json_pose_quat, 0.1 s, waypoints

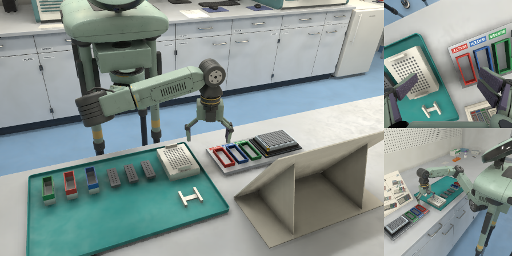R 599 184 988, 1 1 -100, 36 93 1, 120. Base. Camera 1384 -217 1600, -77 33 -54, 38 92 3
{"arm": {"position": [0.599, 0.184, 0.988], "rotation": [0.003, 0.181, 0.984, 0.006], "gripper": 0.120}, "base": [0.000, 0.000, 0.000]}

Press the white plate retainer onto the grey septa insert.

{"arm": {"position": [0.592, 0.100, 0.982], "rotation": [0.000, 0.014, 1.000, 0.001]}}
